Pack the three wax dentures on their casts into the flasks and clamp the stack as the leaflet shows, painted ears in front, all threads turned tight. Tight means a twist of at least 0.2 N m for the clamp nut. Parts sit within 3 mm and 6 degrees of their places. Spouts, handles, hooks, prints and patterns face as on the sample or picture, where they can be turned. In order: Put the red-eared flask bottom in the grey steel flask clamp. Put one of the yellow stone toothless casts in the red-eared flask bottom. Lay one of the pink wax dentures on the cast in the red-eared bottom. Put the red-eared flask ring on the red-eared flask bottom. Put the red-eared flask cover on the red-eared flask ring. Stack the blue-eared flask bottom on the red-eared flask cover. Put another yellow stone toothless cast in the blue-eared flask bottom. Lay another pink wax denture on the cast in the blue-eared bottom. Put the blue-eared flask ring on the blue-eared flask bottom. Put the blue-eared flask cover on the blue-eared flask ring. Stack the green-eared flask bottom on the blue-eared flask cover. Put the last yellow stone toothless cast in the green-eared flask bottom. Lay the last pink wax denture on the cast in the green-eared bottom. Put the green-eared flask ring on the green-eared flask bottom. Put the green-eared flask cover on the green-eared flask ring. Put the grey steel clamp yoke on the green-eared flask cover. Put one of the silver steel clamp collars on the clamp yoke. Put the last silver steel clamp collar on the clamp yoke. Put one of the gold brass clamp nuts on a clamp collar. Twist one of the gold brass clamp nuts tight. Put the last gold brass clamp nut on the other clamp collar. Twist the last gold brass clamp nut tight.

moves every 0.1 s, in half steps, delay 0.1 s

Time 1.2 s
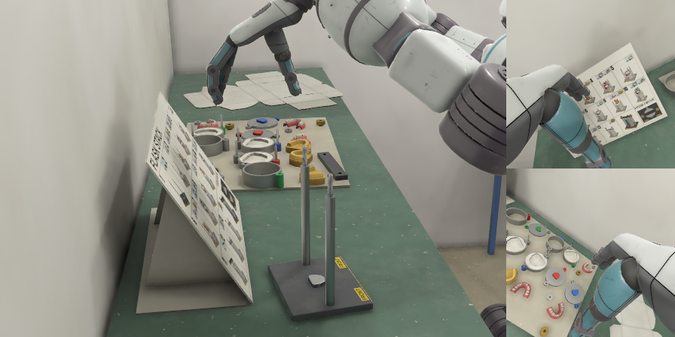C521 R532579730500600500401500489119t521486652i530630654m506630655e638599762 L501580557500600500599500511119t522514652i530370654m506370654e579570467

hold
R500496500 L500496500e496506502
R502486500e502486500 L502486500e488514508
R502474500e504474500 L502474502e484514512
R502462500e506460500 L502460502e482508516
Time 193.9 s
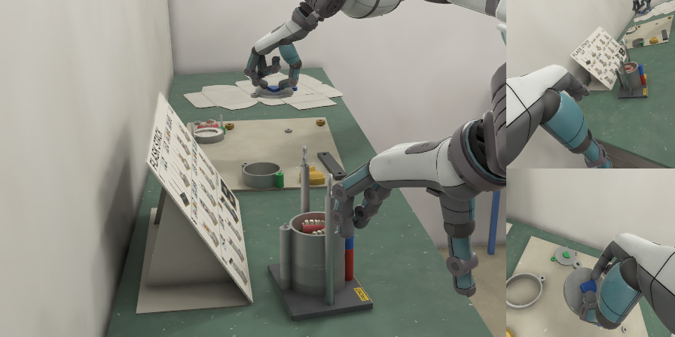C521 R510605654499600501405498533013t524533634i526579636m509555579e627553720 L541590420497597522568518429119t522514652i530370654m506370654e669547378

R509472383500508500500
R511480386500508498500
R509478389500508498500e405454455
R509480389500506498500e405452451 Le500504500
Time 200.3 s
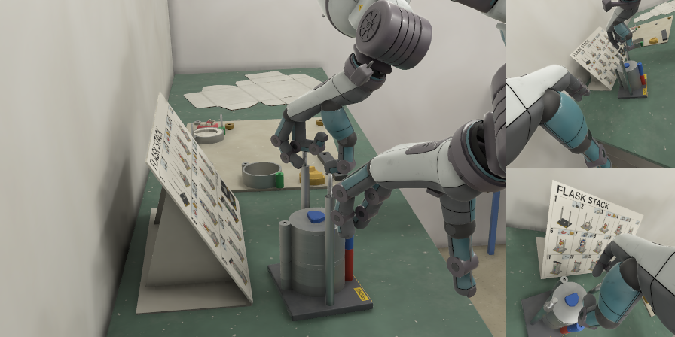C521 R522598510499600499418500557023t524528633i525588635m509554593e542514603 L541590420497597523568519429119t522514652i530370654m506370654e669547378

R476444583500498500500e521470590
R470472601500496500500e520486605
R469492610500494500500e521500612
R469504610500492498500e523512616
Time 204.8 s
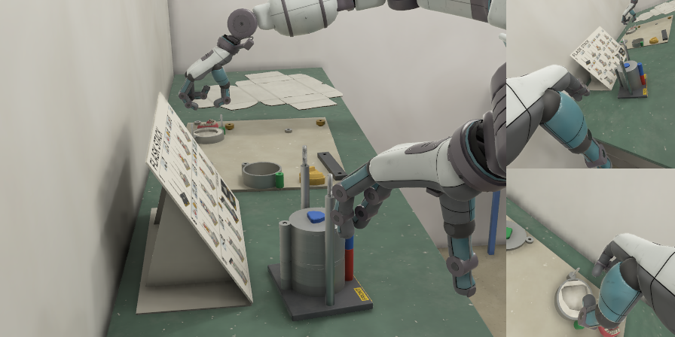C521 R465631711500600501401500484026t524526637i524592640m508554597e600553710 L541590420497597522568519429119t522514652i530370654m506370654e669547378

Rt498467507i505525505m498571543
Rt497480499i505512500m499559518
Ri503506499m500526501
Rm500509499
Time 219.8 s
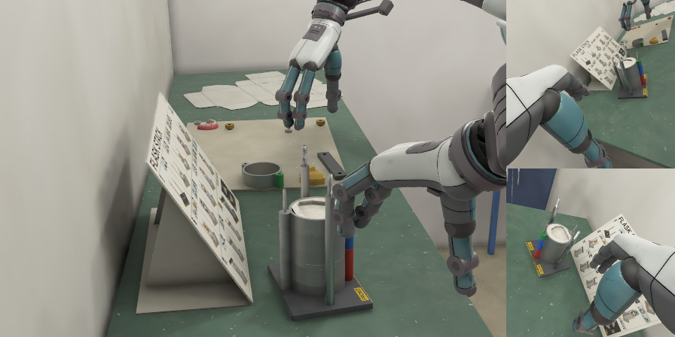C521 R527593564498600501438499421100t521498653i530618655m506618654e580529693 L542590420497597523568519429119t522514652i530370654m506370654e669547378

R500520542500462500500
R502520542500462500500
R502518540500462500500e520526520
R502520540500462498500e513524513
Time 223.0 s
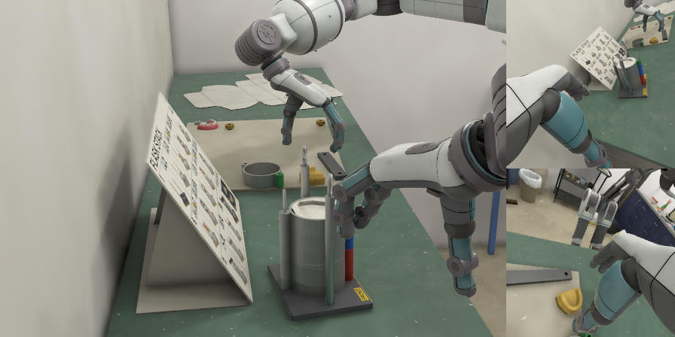C521 R530629624500600498590499455100t521498653i530618655m506618654e586556702 L541590420497597523568519429119t522514652i530370654m506370654e669547378

hold
hold
hold
R500508500t500502500i500497500m500496500
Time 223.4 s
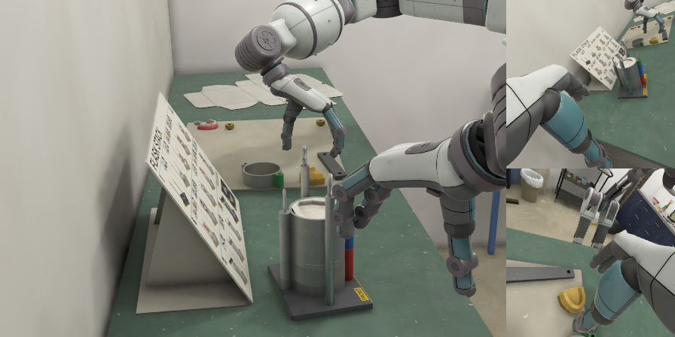C521 R530631625500600498590499456100t521498653i530618655m506618654e586557702 L541590420497597523568519429119t522514652i530370654m506370654e669547378

R500516500t500506500i500493500m500493500
R500522500t500509500i500490500m500490500
R500522498t500510500i500490500m500490500
R500522498t500503500i500495500m500495500
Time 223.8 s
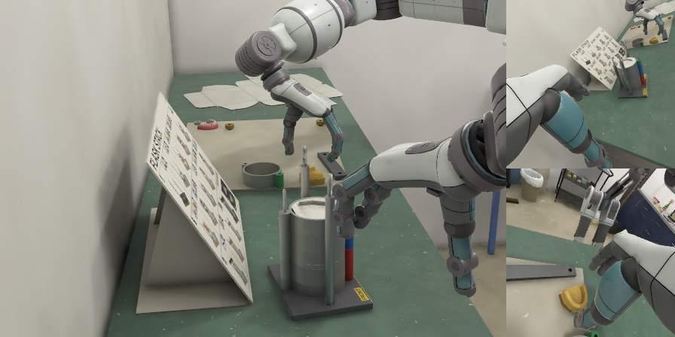C521 R530635625500600498590499456084t521505654i530609655m506609654e586558702 L541590420497597522568519429119t522514652i530370654m506370654e669547378

R500522500t500503500i500496500m500496500
R500524500t500503500m500498500
R500524500
R500522500t500501500i500498500m500499500e498502498
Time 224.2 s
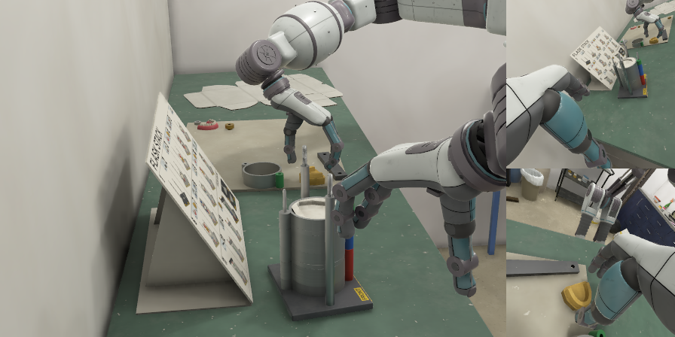C521 R530639624500600498590499456074t522510654i530604655m506604654e585560701 L541590420497597522568519429119t522514652i530370654m506370654e669547378

R500522500t500507500i500494500m500497500e498502498
R500522498t500501500i500501500m501500500e496502498
R500524498i500502500m500501500
R500520500
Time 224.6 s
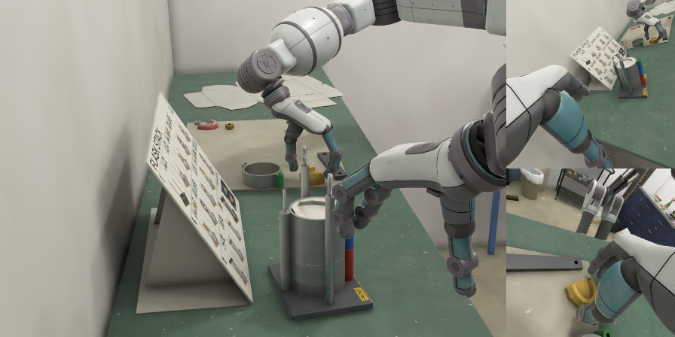C521 R530645624500600498590499456069t522514654i530602655m506603654e584561701 L541590420497597522568519429119t522514652i530370654m506370654e669547378

R498514500
R500512500
hold
hold
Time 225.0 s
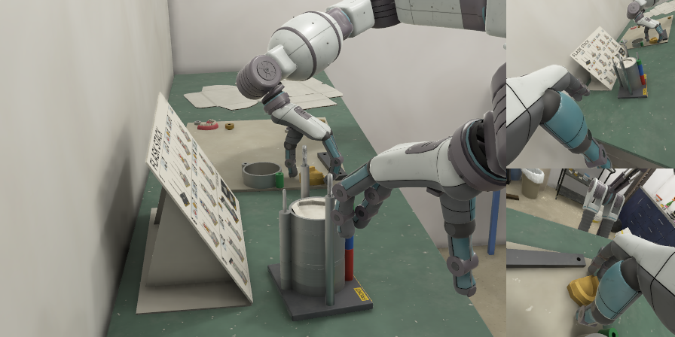C521 R530647624500600498590499456071t521512654i530603655m506604654e584562700 L541590420497597522568519429119t522514652i530370654m506370654e669548378

hold
Rt500503500i500497500m500497500
Rt500505500i500495500m500495500
Ri500495500m500495500
Rt500504500i500495500m500495500
Rt500504500i500495500m500495500
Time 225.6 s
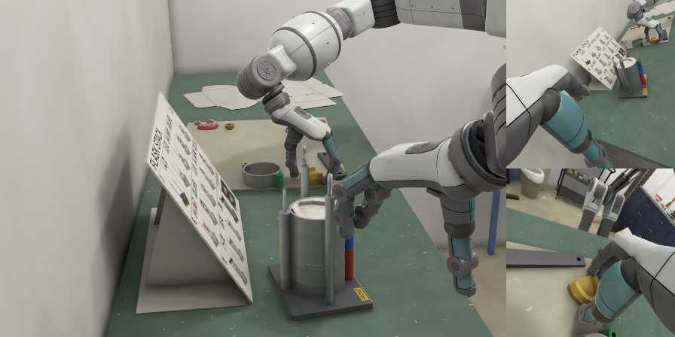C521 R530647624500600498590499456063t522516654i530599655m506599655e584562700 L541590420497597522568519429119t522514652i530370654m506370654e669548378

Rt500499500i500499500m500495500
Ri500501500m500495500
Rt500500499i500499500m499500500
Rt500508499i500495499m500499499
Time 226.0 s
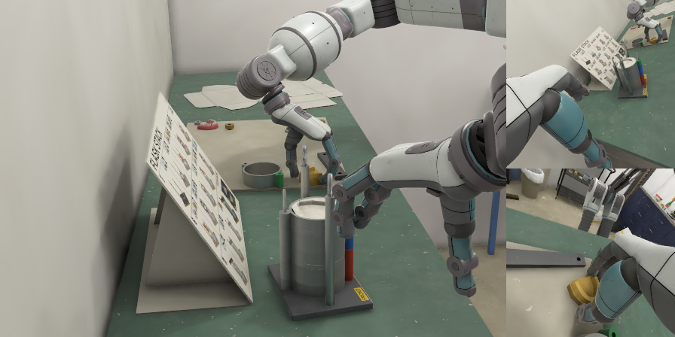C521 R530647624500600498590499456060t521516654i530597655m506594655e584562700 L541590420497597522568519429119t522514652i530370654m506370654e669548378

Rt501514499i500491499m500497499
Rt501518498i500489499m501495499
Rt501516498
R500496500t501517498i499488499m500493499
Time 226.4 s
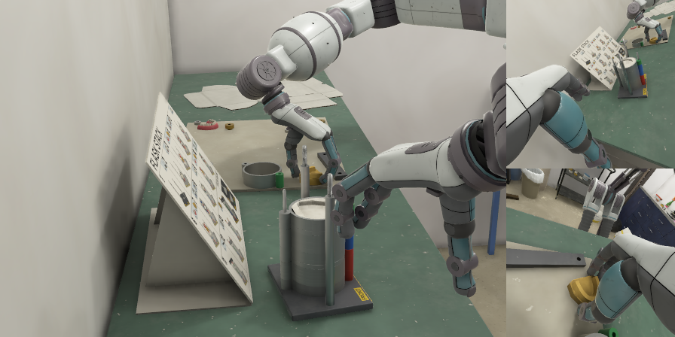C521 R530647624500600498590499456055t522519653i530595654m505594654e584562700 L541590420497597522568519429119t522514652i530370654m506370654e669548378

R500488500i499488498
R500474500
R502460500
R502456500
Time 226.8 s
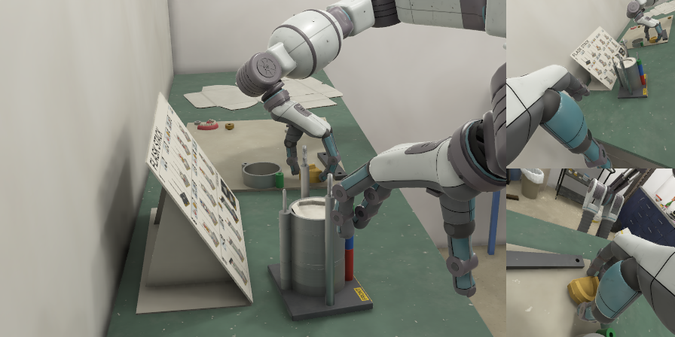C521 R530645624500600498590499456054t522519653i530594655m505593654e584561701 L541590420497597522568519429119t522514652i530370654m506370654e669548378

R500464500
R500478500
hold
hold
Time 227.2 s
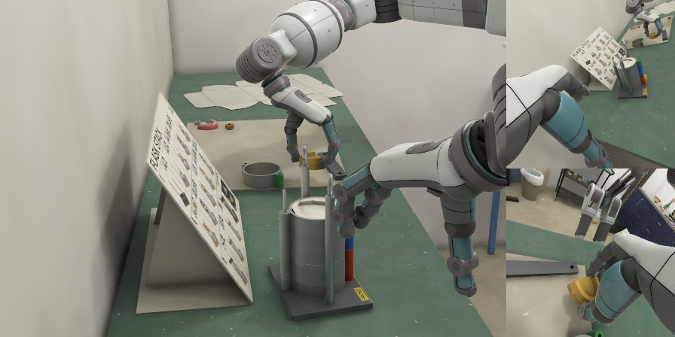C521 R530637624500600498590499456054t522519653i530594655m505593654e585560701 L542590420497597523568519429119t522514652i530370654m506370654e669548378

hold
hold
R500486500500502500500e502488500
R500470496500504500500e504482502
R498448478500512502500e502476502
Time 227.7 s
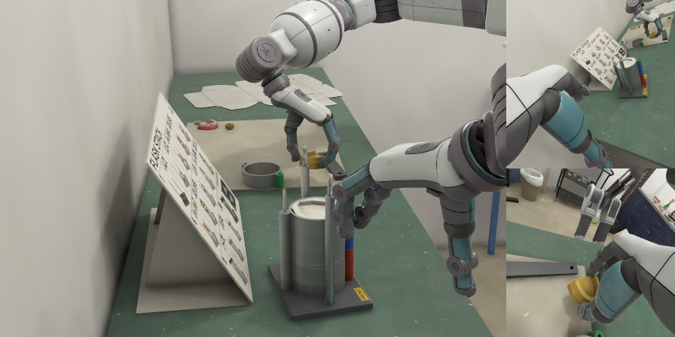C521 R530637624501600498590499456054t522519653i530594655m505593654e585559701 L541590420497597523568519429119t522514652i530370654m506370654e669547378

R500440460502522500500
R497436448500530500500
R495446446500536500500
R497462452500538500500t500517498m501494499
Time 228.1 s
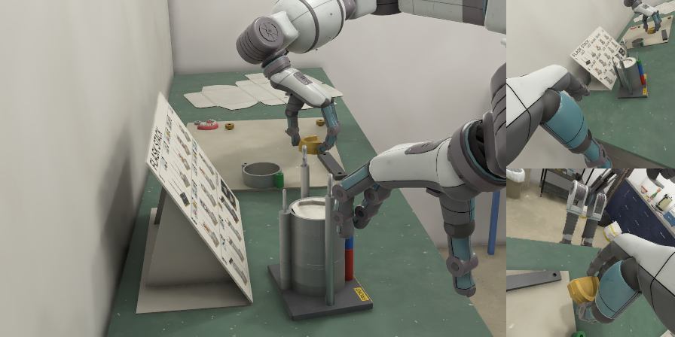C521 R530625617500600499582500443054t522519653i530594655m505593654e586555701 L541590420497597523568519429119t522514652i530370654m506370654e669547378

R498468458498540500500
R498474462498540500500e515490509
R498476462498540500500e513488507
R498476460498538500500e515488511
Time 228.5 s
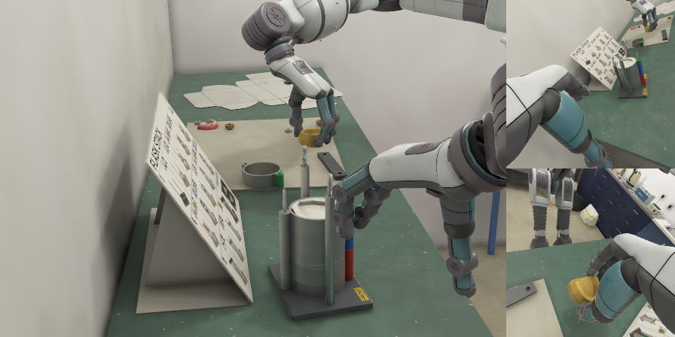C521 R529618608500600500563500422054t522519653i530594655m505592655e587553702 L541590420497597523568519429119t522514652i530370654m506370654e669547378

R500482460498538500500e515494511
R498476460498540500500e513492507
R496476462498540500500e513486507
R498480464498540500500
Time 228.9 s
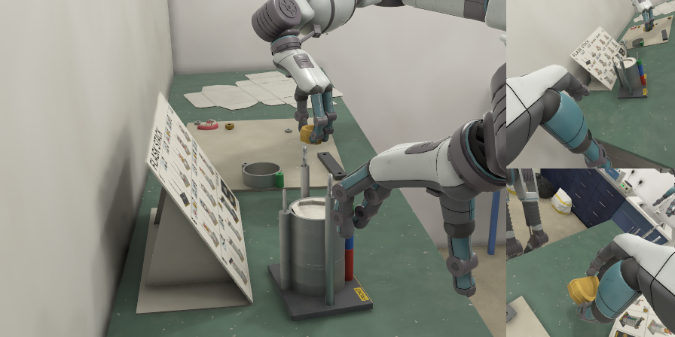C521 R528612599499600500538500408054t522519653i530594655m505592655e589550704 L541590420497597523568519429119t522514652i530370654m506370654e669547378

R498480462498540502500
R496476462498538502500
R498478462498538500500
R498478460498540500500
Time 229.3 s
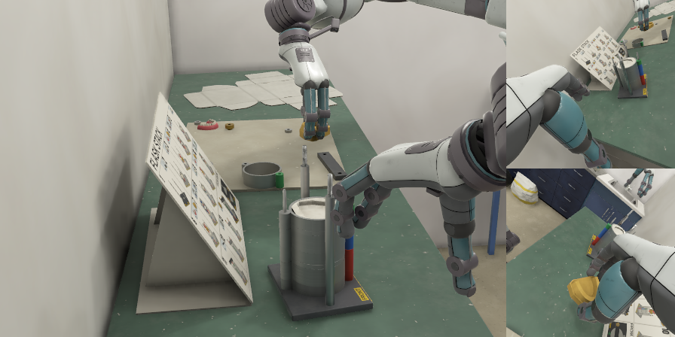C521 R528608591499600499510499401054t522519653i530594655m505592655e591548704 L541590420497597523568519429119t522514652i530370654m506370654e669547378

R498478460500540502500e500476498
R498478460500538502500e497472494
R498478462498538502500e495474492
R498478462498540500500e493472491
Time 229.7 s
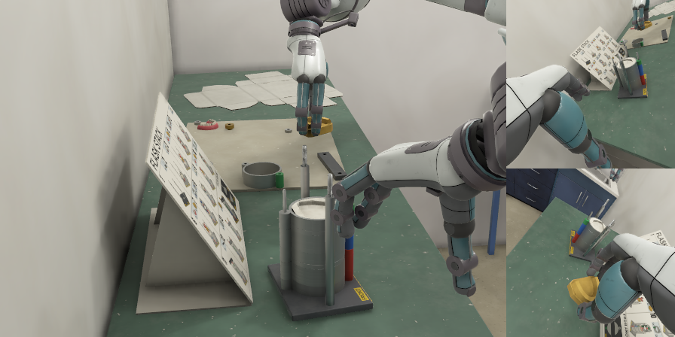C521 R527603583499600500481500402054t522519653i530594655m505592655e590543703 L541590420497597522568519429119t522514652i530370654m506370654e669547378

R498476462498540500500
R498478460500538500500
R498478460500538502500
R498476460500538502500
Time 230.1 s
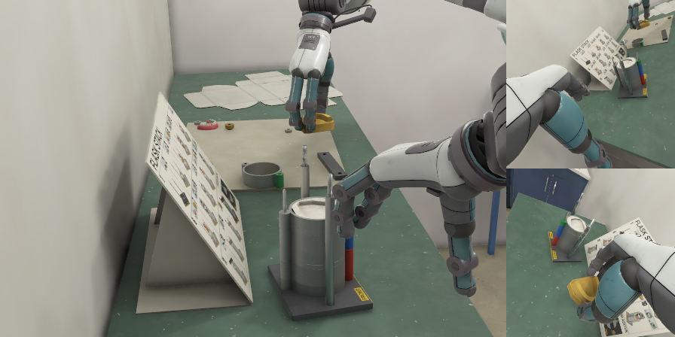C521 R527598575499600499454499411054t522519653i530594655m505592655e587537700 L541590420497597522568519429119t522514652i530370654m506370654e669547378

R498478462500540500500e473462470
R498478462500540500500e468460463
R498478460500540502500e466460461
R498478460500538502500
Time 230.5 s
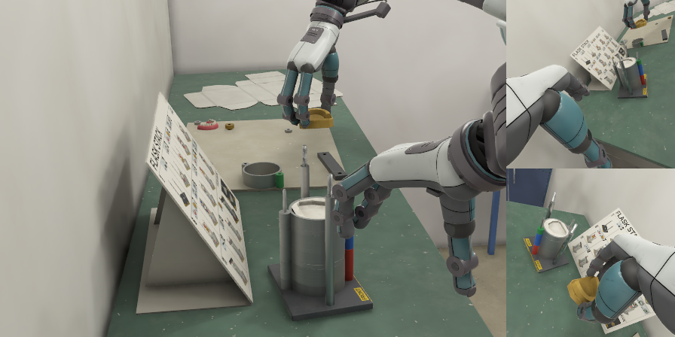C521 R526594566499600500431499428054t522519653i530594655m505592655e581529694 L541590420497597522568519429119t522514652i530370654m506370654e669547378

R498478458500538500500t499517497
R498482458500540500500
R496482458500540500500
R498482458500538502500e459456434
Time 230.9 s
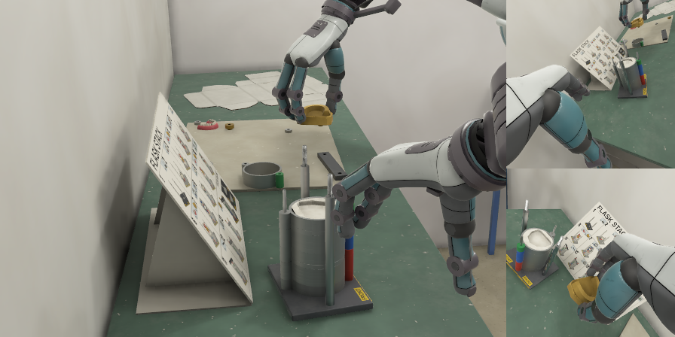C521 R526589558499600500413499451054t521519653i530594654m505593655e573522684 L541590420497597522568519429119t522514652i530370654m506370654e669547378

R498482458500538502500e461454429
R498484458500538500500e462454423
R498486456500540500500
R496486456502540500500
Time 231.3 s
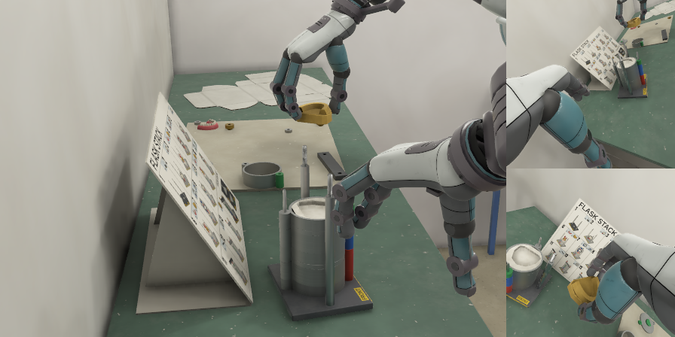C521 R525586549499600500403499477054t521519653i530594654m505593655e564513669 L541590420497597522568519429119t522514652i530370654m506370654e669547378

R496488456502538500500
R498490456500538500500
R498492456500538502500e473470410
R497492454502538502500e477468406
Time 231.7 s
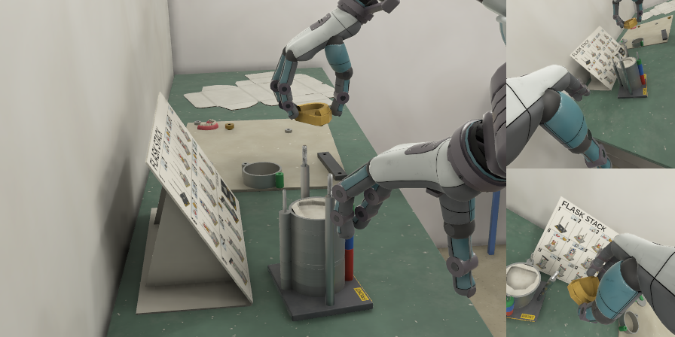C521 R524583540499600500400499506054t521519653i530594654m505593655e557506651 L541590420497597522568518429119t522514652i530370654m506370654e669547378

R497492450502538500500t501517498i499490499m501494498e478472402
R496494442500540500500e478480398
R496498434500538500500e479486392
R494510420500536500500e478496380
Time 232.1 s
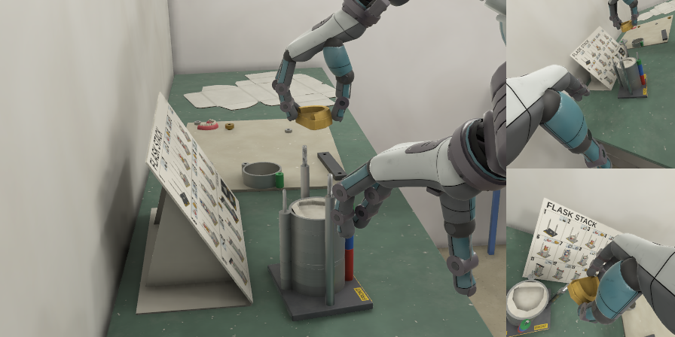C521 R524582529499600500406499535054t521519653i530594655m505593654e552501631 L541590420497597522568519429119t522514652i530370654m506370654e669547378

R493524410500530500500e477510372
R494554420502520500500e476528394
R496582442e474544422
R497594472e475550454
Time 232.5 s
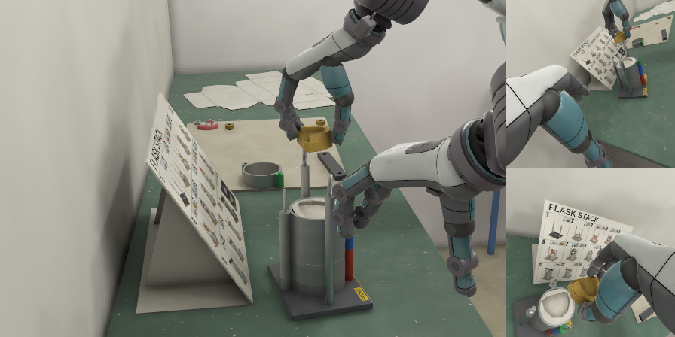C521 R523588512500600501416499554054t521519653i530594655m505593654e547503607 L542590420497597522568518429119t522514652i530370654m506370654e669547378

R499590494e479546474
R502570504e485536487
R502542502e492520497
R500518500
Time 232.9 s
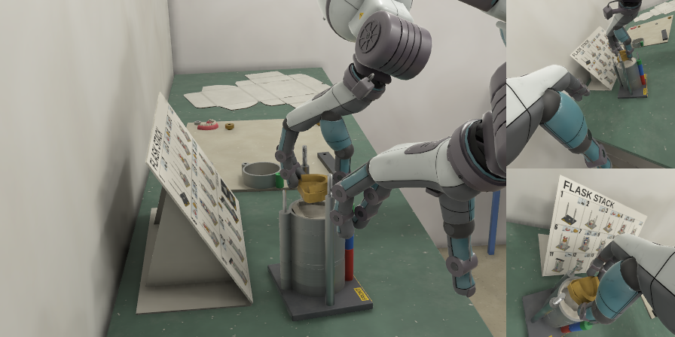C521 R522606508500600501416499555054t521519653i530594655m505593654e543512599 L541590420497597522568519429119t522514652i530370654m506370654e669547378

hold
R500498500
hold
hold
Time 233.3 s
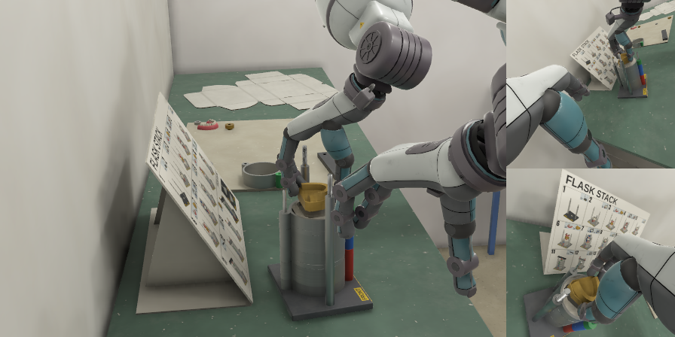C521 R522608508500600501416499554054t521519653i530594655m505593654e542513599 L541590420497597523568519429119t522514652i530370654m506370654e669547378

R500502500498498502500
R502508500498494504500t502517498
R502510500498496504500
R500510500
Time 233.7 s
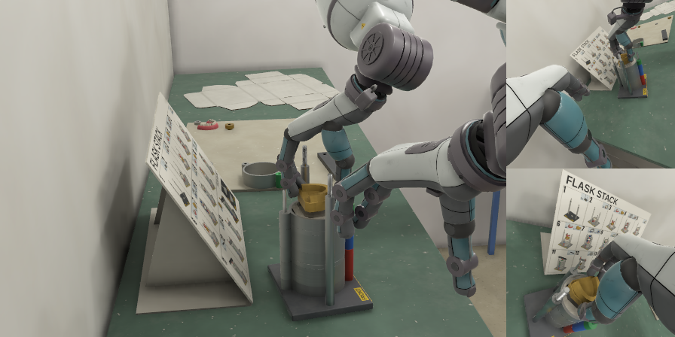C521 R522609508498600501415498553054t521519653i530594655m505593654e542514599 L541590420497597523568519429119t522514652i530370654m506370654e669547378

R500510500
R500510500
hold
hold
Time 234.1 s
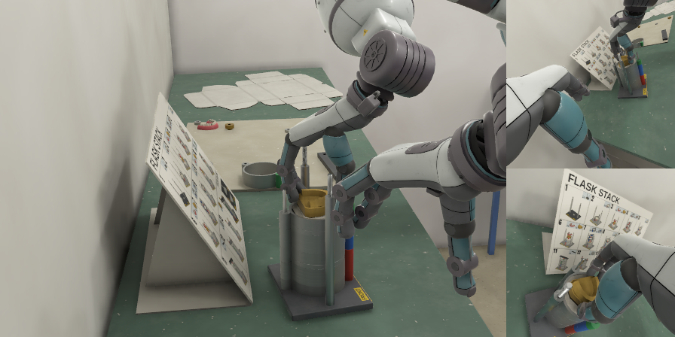C521 R522611508497600500415498553054t522519653i530594655m505593654e542515599 L541590420497597522568519429119t522514652i530370654m506370654e669547378

hold
R500500500t500509499i499495499m501497499
Rt499500500i500499500m500499500
Rt500499500i500501500m500501500
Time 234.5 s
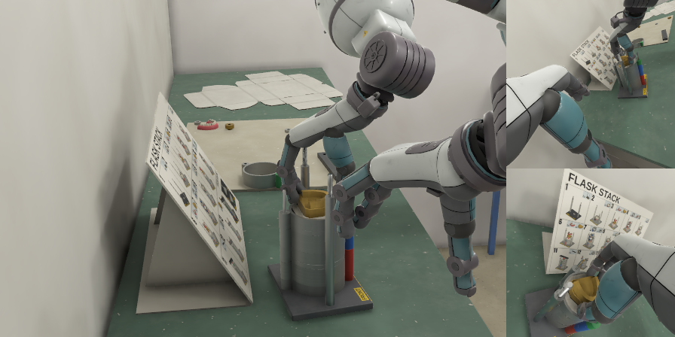C521 R522611508497600500415498553055t522519653i530595655m505593654e542515599 L541590420497597522568519429119t522514652i530370654m506370654e669547378

hold
Rt501500500i500501500m500501500
Rt500499500i500501500m500502500
Rt500495500i500505500m500505500
Rt500493500i500509500m500509500
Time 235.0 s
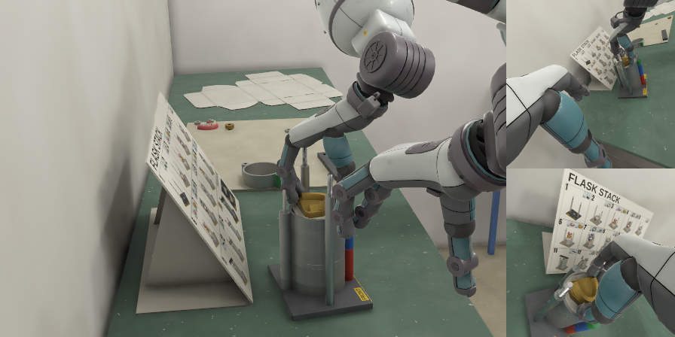C521 R522611508497600500415498553058t522517653i530596655m505595655e542515599 L541590420497597522568519429119t522514652i530370654m506370654e669547378

Rt500495500i500507500m501508500
Rt500499500
hold
hold
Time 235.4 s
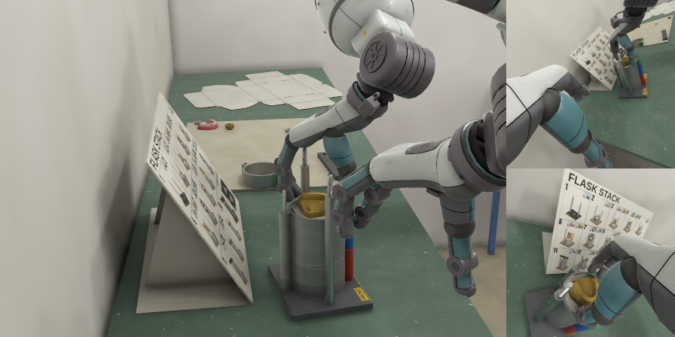C521 R522611508497600500415498553072t522512653i530604655m506604655e542515599 L541590420497597522568519429119t522514652i530370654m506370654e669547378

R500494500
R500482500
R500458500
R500432500e515462513
R499410506e522448522
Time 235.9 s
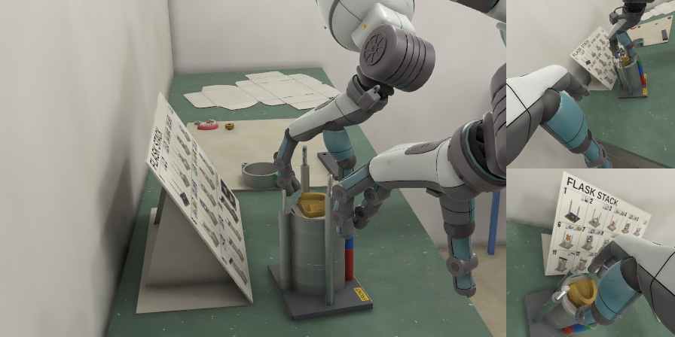C521 R522607508497600500415498553072t522512653i530604655m506604655e542513600 L541590420497597523568519429119t522514652i530370654m506370654e669547378

R496402519e525446534
R490412543
R481434574
R475462597500502500500e520484597
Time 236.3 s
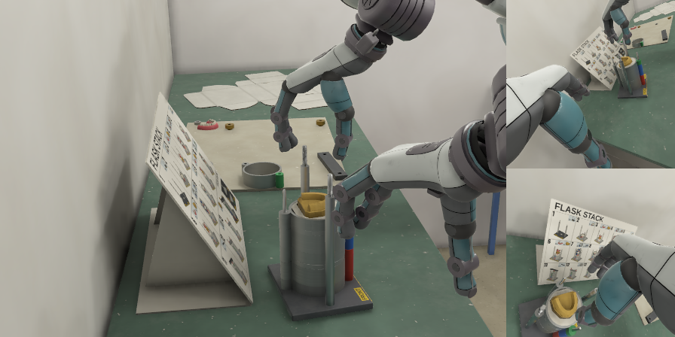C521 R521588512497600500415497553072t522512653i530604655m506604655e547503608 L542590420497597523568519429119t522514652i530370654m506370654e669547378

R472486607500504500500e520492603
R472500607500506498500e518506599
R472506607502506498500e520510597
R472512607502508500500e523512592
